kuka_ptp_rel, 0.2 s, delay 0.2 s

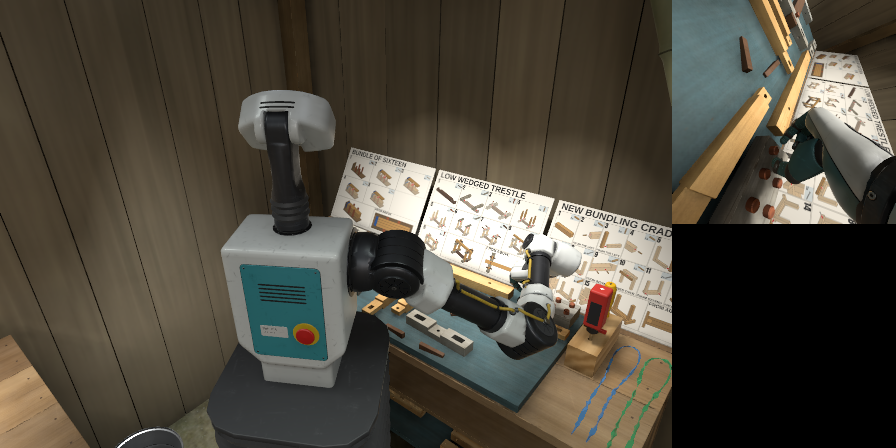R joints 17 49 78 74 -64 -79, 508 -508 85, 36 -23 -91, 54 84 0, 13, tips 15 27 123, 15 66 125, 7 43 74, -10 40 66, -21 40 59. Torso joints 422. Base. Camera -740 -264 960, 86 21 -47, 20 -98 -7

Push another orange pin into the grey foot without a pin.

GRIP(12.8)
SET_thumb({thumb_x 0.0, thumb_y -0.9, thumb_z 0.0})
SET_index({index_x 0.0, index_y 0.5, index_z 0.0})
SET_middle({middle_x 0.0, middle_y 0.0, middle_z -0.1})
SET_ring({ring_x 0.1, ring_y -1.4, ring_z 0.1})
